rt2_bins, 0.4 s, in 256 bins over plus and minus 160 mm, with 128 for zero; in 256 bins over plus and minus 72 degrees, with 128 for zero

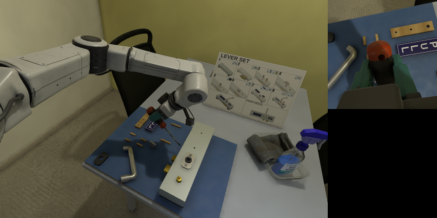R 701 -289 922, 31 53 -79, 86 -51 0, 34. Base. Camera 165 -265 1415, 76 -8 -65, -5 -100 6

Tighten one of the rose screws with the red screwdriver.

0 114 101 149 111 138 127 172 128 128 128
